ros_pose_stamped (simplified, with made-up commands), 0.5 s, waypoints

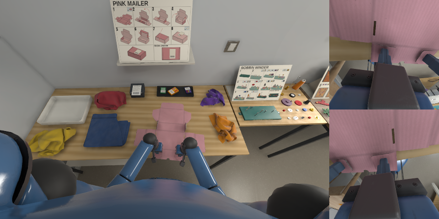R 339 -76 20, 0 14 -99, -1 -99 -14, 0. L 344 78 20, 0 -14 -99, -1 -99 14, 0. Base. Camera 98 6 918, 55 5 -83, 9 -100 0
right_pose: {position: {x: 0.3392, y: -0.0760, z: 0.0197}, orientation: {x: -0.997, y: 0.004, z: -0.002, w: 0.072}}
right_gripper: {position: 0.0000}
left_pose: {position: {x: 0.3437, y: 0.0778, z: 0.0196}, orientation: {x: 0.998, y: -0.005, z: 0.001, w: 0.069}}
left_gripper: {position: 0.0000}
base: {forward: 0.0000, left: 0.0000, turn_left: 0.000}

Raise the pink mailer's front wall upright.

right_pose: {position: {x: 0.3400, y: -0.0758, z: 0.0185}, orientation: {x: -0.997, y: 0.004, z: -0.001, w: 0.074}}
right_gripper: {position: 0.0012}
left_pose: {position: {x: 0.4078, y: 0.0837, z: 0.0394}, orientation: {x: 0.999, y: -0.003, z: 0.037, w: 0.029}}
left_gripper: {position: 0.0503}
base: {forward: 0.0001, left: 0.0000, turn_left: 0.000}
